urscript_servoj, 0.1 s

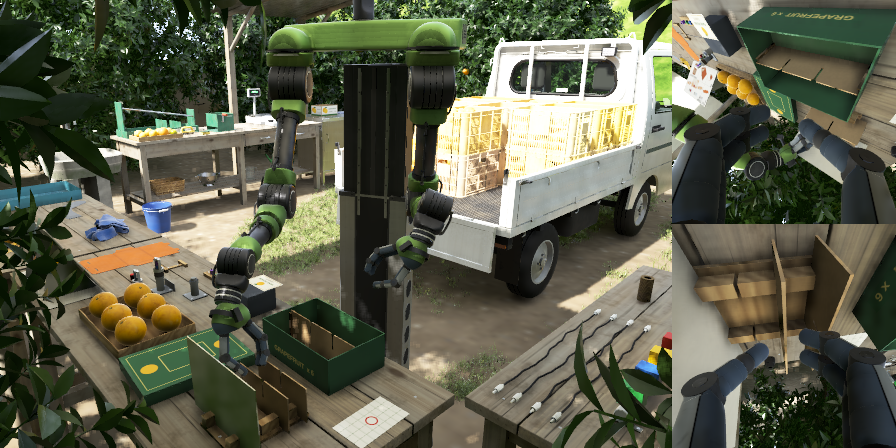R joints -13 25 61 -1 -42 -133, 689 -11 941, 10 49 -86, -93 35 9, 30, tips 0 -24 145, 12 23 147, -12 23 147. L joints 20 -23 133 22 -81 -126, 385 173 1067, 23 -75 -62, 59 61 -53, 28, tips 0 23 146, 12 -22 147, -12 -22 147. Torso joints 783. Base. Camera 1523 578 1590, -87 -39 -30, -41 91 -1
servoj([-0.2353, 0.4382, 1.0692, -0.0151, -0.7415, -2.3253]) # right
rq_move(195) # right
set_thumb([0.000, -0.024, 0.145]) # right
set_index([0.012, 0.023, 0.147]) # right
set_middle([-0.012, 0.023, 0.147]) # right
servoj([0.3509, -0.4048, 2.3146, 0.3754, -1.4068, -2.1991]) # left
rq_move(198) # left
set_thumb([0.000, 0.023, 0.146]) # left
set_index([0.012, -0.022, 0.147]) # left
set_middle([-0.012, -0.022, 0.147]) # left
set_torso([0.783])
set_base([0.000, 0.000, 0.0000])

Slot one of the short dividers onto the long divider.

servoj([-0.2335, 0.4449, 1.0368, -0.0162, -0.7080, -2.3245]) # right
servoj([0.3519, -0.4058, 2.3150, 0.3766, -1.4066, -2.2002]) # left
set_thumb([0.000, 0.024, 0.145]) # left
set_index([0.012, -0.022, 0.146]) # left
set_middle([-0.012, -0.022, 0.146]) # left
set_base([0.000, 0.000, 0.0001])
